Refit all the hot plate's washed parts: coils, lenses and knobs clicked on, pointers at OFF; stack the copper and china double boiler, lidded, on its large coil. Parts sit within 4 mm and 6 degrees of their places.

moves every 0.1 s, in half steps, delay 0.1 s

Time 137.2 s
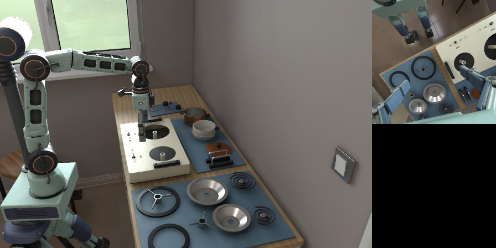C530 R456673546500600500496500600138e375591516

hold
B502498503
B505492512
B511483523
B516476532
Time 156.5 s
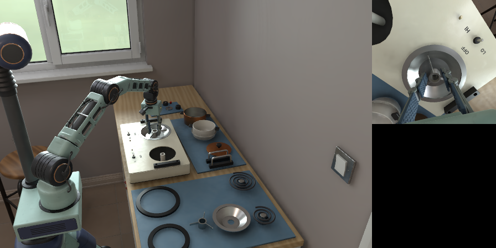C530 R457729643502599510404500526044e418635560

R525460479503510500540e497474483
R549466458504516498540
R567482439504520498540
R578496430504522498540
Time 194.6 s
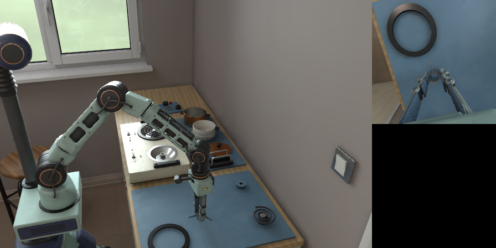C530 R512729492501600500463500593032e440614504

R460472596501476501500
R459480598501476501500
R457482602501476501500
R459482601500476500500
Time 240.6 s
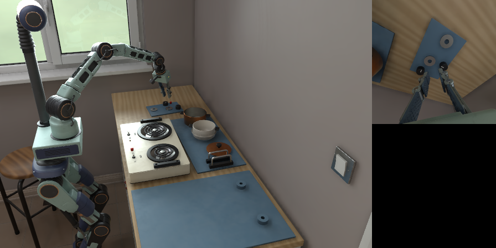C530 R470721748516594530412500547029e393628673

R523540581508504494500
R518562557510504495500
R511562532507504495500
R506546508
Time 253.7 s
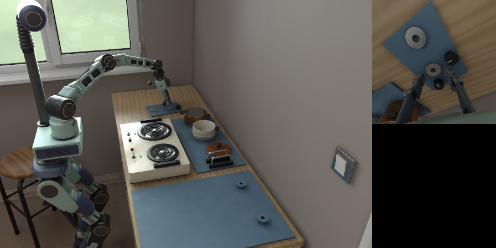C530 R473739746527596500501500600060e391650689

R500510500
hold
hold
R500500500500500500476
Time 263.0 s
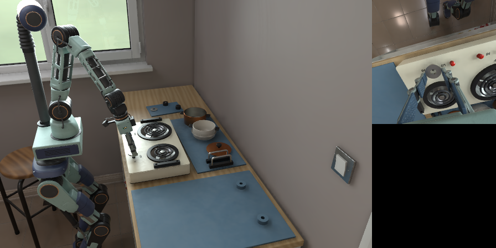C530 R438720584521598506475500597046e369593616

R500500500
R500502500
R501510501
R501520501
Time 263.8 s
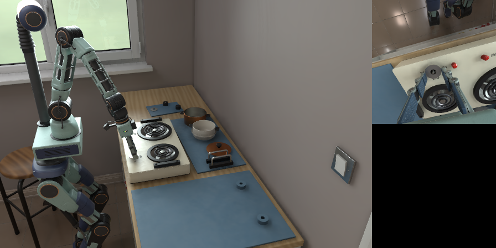C530 R438725584521598506475500597046e373594616

hold
hold
hold
R500502500500500500512
hold
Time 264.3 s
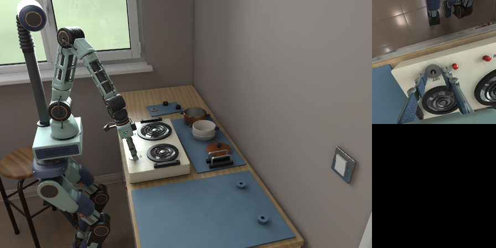C530 R438726584521598506475500597046e375595616

hold
hold
R500488500
R500468503
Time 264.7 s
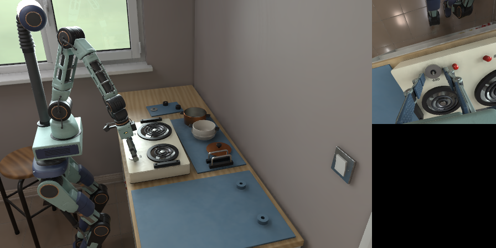C530 R438726584521598506475500597058e375595616

R501452520500500503500
R503446549
R507458578499500504500
R508482597499500504500
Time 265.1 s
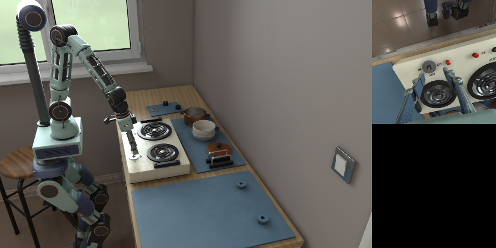C530 R438717589519598506475499597058e365592616

R510500607499500504500
R509506611
R507506610500500503500
R506504609502500504500
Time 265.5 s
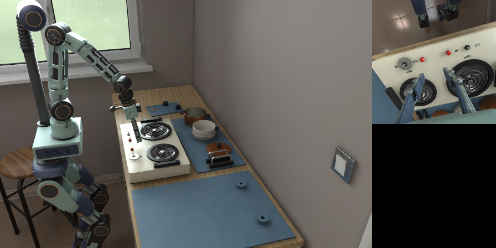C530 R440716615516599504475500597058e361591620

R507504610502500504500
R507504610500500503500
R507506610500500503500
R507506607502500504500
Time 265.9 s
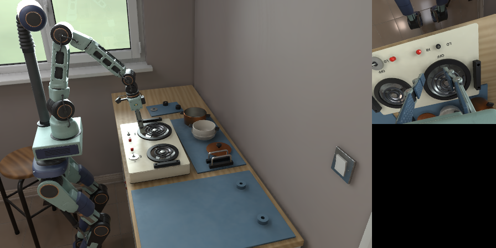C530 R441716636514599503475500597058e364592625

R509506609502500504500
R507504610e519516556
R507504610500500503500
R507504610500500503500
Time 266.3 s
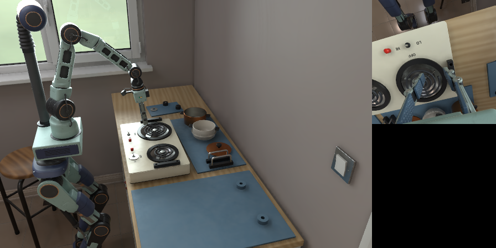C530 R443718660511599503475500597058e369595636

R509506611502500504500
R506506609
R507506607500500503500
R507504610500500503500
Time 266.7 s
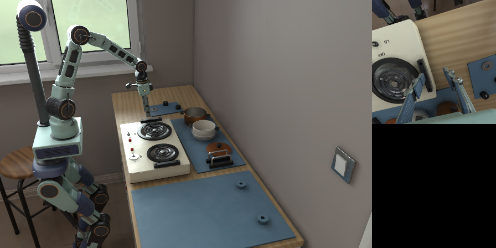C530 R444719684508600502475500597058e374601649

R509506609500500503500
R507506607500500503500
R509506609500500503500
R507506610
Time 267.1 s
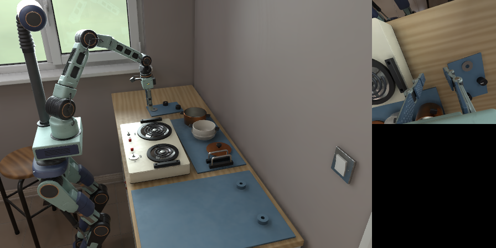C530 R446720708505600501475501597058e379610662

R507510607502500504500
R508516606e525574561
R508536595502500504500
R503564571
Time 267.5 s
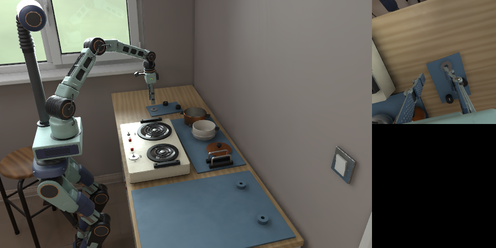C530 R448722731502600500476500597058e384624676

R504572539501500501500
R503558517501500501500
R502536504
R500514500
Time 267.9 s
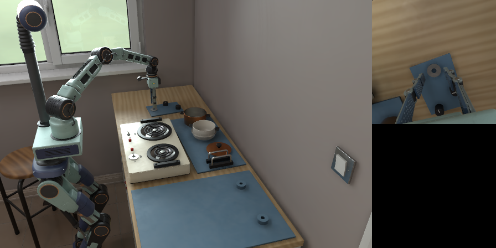C530 R448735742500600499475501597058e389638684

hold
hold
hold
R501510499
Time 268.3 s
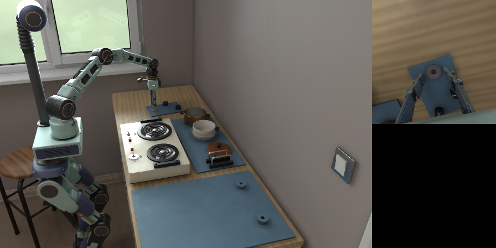C530 R448737742500600500475500597058e389638684

R500520497
R500524497
R500518500
R500510500
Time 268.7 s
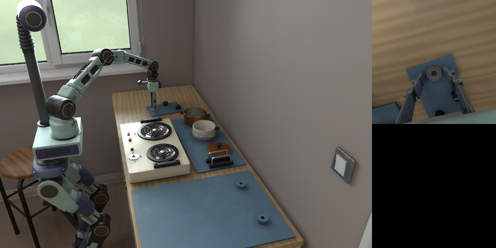C530 R448741742500600500475500597058e390639684

hold
hold
R500500500500500500477
hold
hold
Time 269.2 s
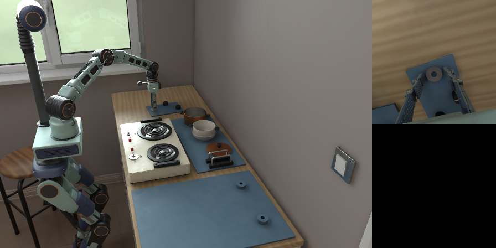C530 R448742742500600500475500597055e390640684

hold
hold
hold
hold
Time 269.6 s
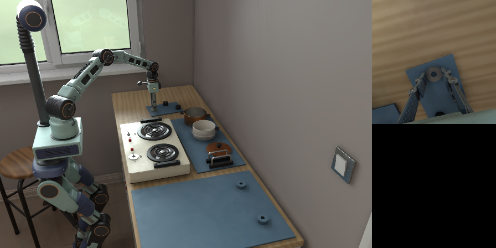C530 R448742742500600500475500597043e390640684

hold
R500500500500500500517
hold
hold
hold
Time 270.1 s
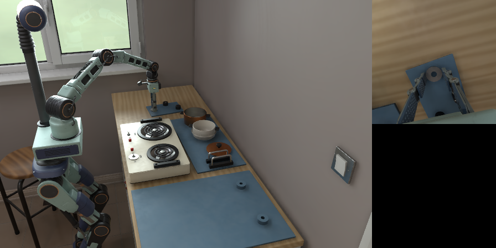C530 R448742742500600500475500597052e390640684

hold
hold
R500494500
R500486500
R500480500
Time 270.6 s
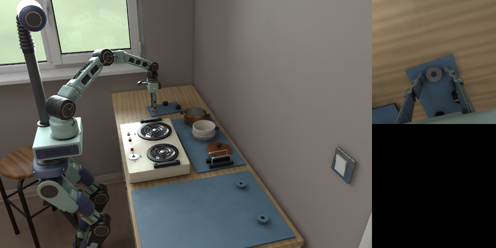C530 R448742742500600500475500597060e390640684

R500480500
R500484500
hold
hold
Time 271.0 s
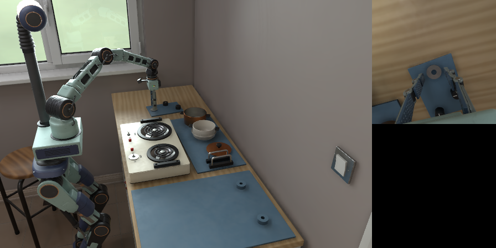C530 R448737742500600500475500597060e389638683

hold
R500510500
R500520500
R500522500
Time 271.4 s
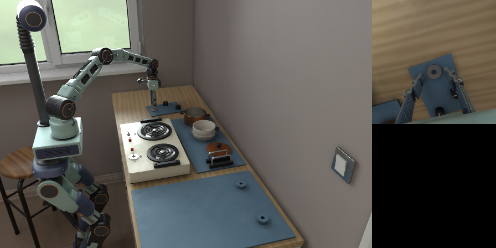C530 R448738742500600500475500597060e390638684

R500518500
R500512500
hold
R500500500
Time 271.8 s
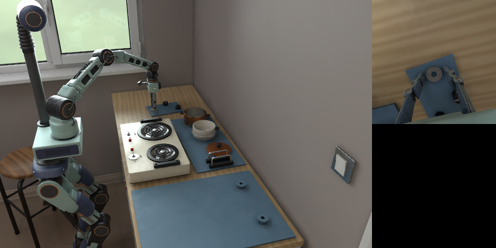C530 R448742742500600500475500597060e390640684

R500498500500500500475
hold
hold
hold
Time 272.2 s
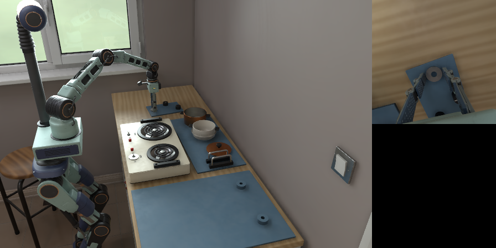C530 R448742742500600500475500597044e390640684

hold
hold
hold
hold
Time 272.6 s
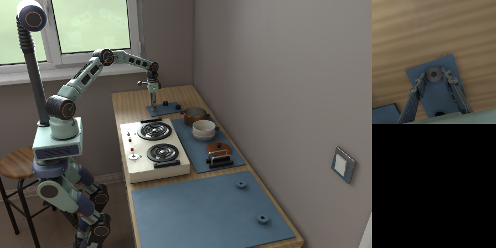C530 R448742742500600500475500597043e390640684

R500500500500500500517
hold
hold
hold
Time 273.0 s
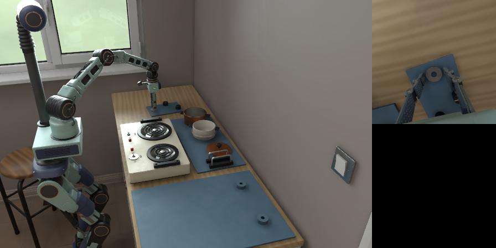C530 R448742742500600500475500597061e390640684

R500496500
R500486500
R500480500
R500480500
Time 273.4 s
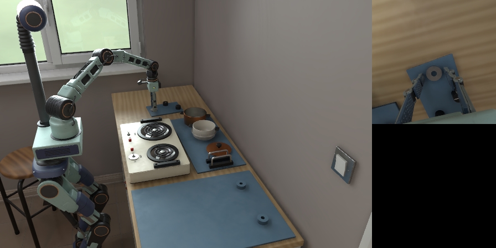C530 R448740742500600500475500597060e390639684

R500486500
R500492500
hold
hold
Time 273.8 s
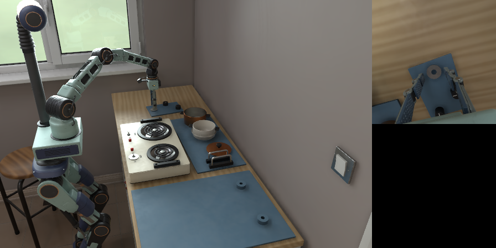C530 R448737742500600500475500597060e390638683

hold
R500510500
R500520500
R500524500
R500518500
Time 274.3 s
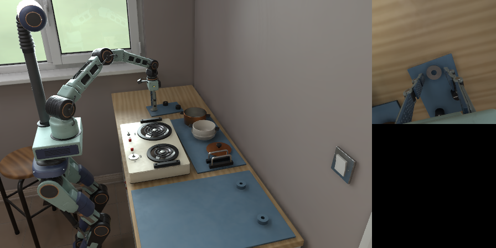C530 R448739742500600500475500597060e390639684

R500510500
hold
hold
R500500500500500500475
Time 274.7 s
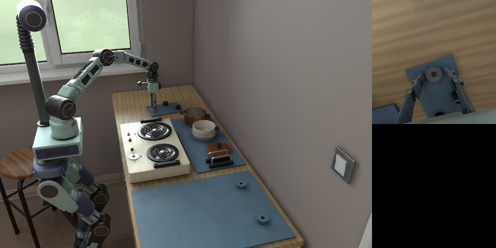C530 R448742742500600500475500597060e390640684

hold
hold
hold
hold
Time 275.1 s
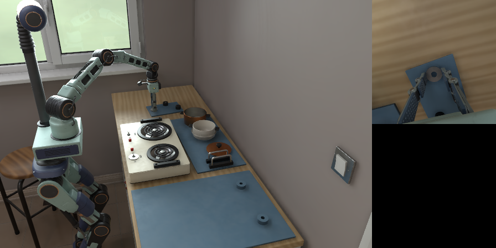C530 R448742742500600500475500597044e390640684

hold
hold
hold
R500500500500500500517
hold
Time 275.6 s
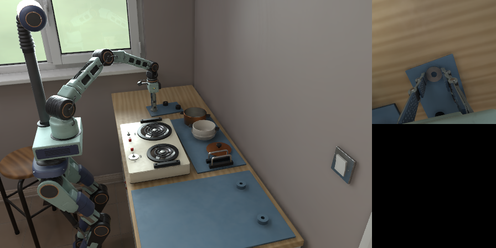C530 R448742742500600500475500597043e390640684

hold
hold
hold
hold
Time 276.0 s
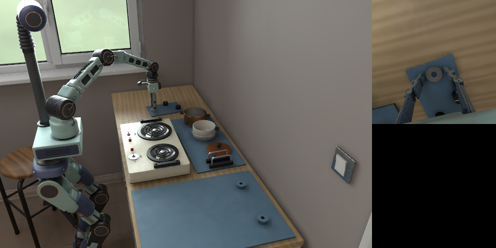C530 R448742742500600500475500597060e390640684

R500494500
R500486500
R500480500
R500480500
R500486500
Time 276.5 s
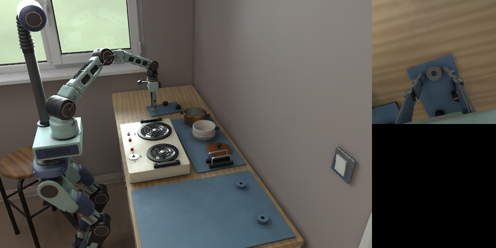C530 R448739742500600500475500597060e390639684

hold
R500498500
hold
hold
R500510500
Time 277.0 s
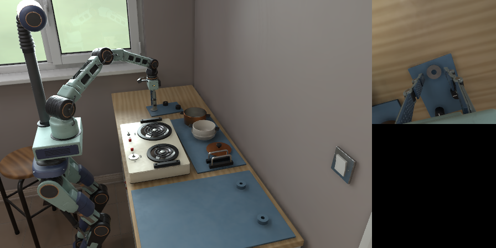C530 R448737742500600500475500597060e390638683

R500518500
R500522500
R500518500
R500510500
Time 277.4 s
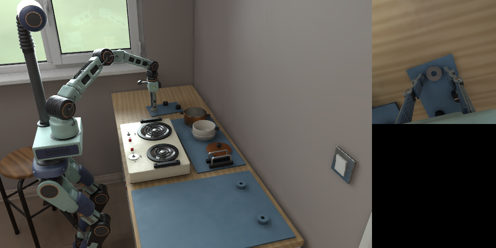C530 R448741742500600500475500597060e390639684

hold
hold
R500500500500500500475
hold
hold
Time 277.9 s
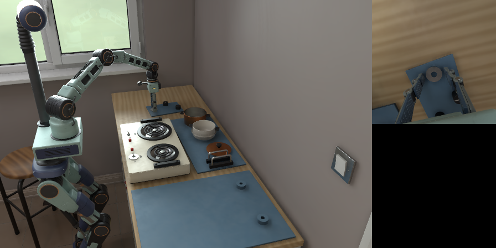C530 R448742742500600500475500597059e390640684

hold
hold
hold
hold
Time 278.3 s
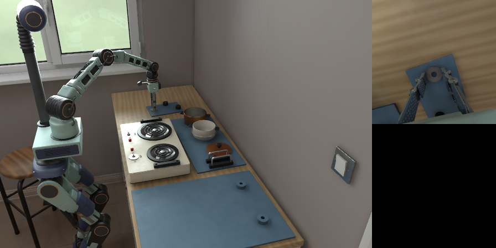C530 R448742742500600500475500597043e390640684

hold
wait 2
R500500500500500500517
hold
hold
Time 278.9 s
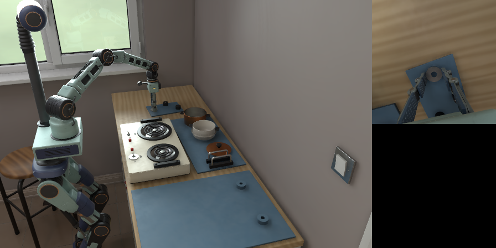C530 R448742742500600500475500597050e390640684

hold
R500496500
R500486500
R500480500
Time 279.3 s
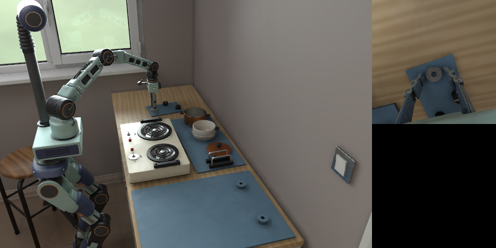C530 R448741742500600500475500597060e390640684

R501478501
R501486501
R501494499
hold
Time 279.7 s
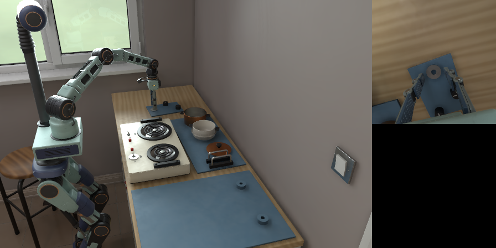C530 R448737742500600500475500597060e390638683

hold
hold
R499510501
R499518501
R500522500
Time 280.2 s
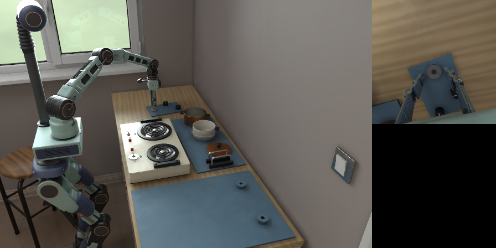C530 R448738742500600500475500597060e390638683

R500518500
R500510500
hold
hold
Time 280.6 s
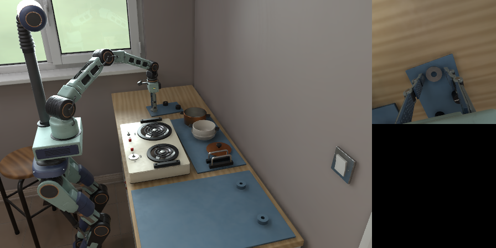C530 R448742742500600500475500597060e390640684

R500500500500500500475
hold
hold
hold
hold
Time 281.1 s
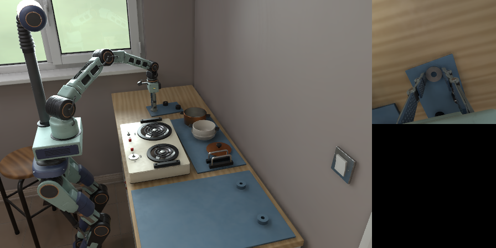C530 R448742742500600500475500597044e390640684

hold
hold
hold
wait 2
R500500500500500500517
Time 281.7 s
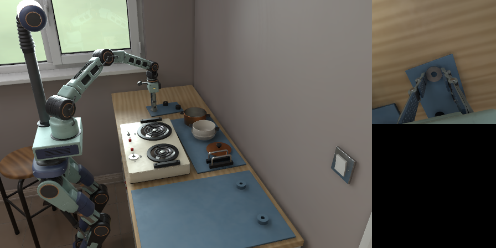C530 R448742742500600500475500597043e390640684

hold
hold
hold
R500494500
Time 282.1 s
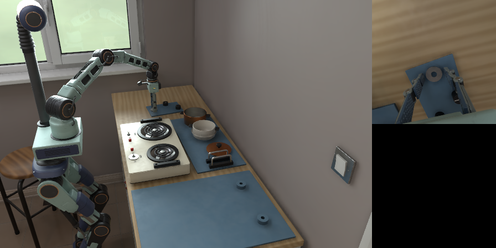C530 R448742742500600500475500597060e390640684

R500486500
R500480500
R500480500
R500484500
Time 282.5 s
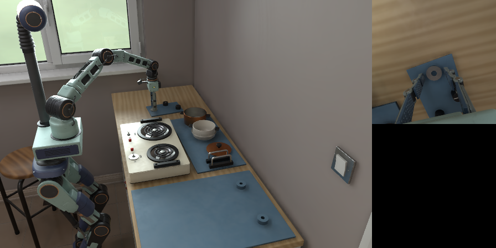C530 R448739742500600500475500597060e390639684

hold
hold
hold
R500510500
